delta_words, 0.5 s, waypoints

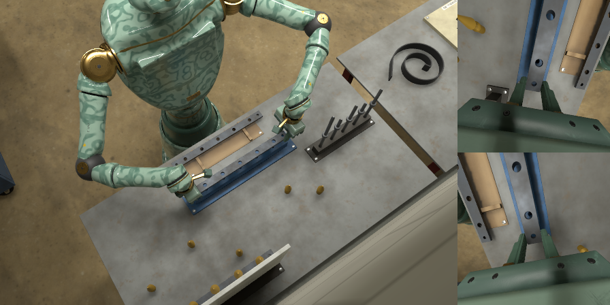R -175 1298 379, 14 99 9, 55 0 -83, 30. L 147 1297 592, -14 99 -9, -55 0 84, 30. Base. Camera 1394, -4 93 37, 100 4 0

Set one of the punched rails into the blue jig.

R left 2 down 32 tipaway 0 close 30 L left 2 down 32 tipaway 0 close 29 B500500500
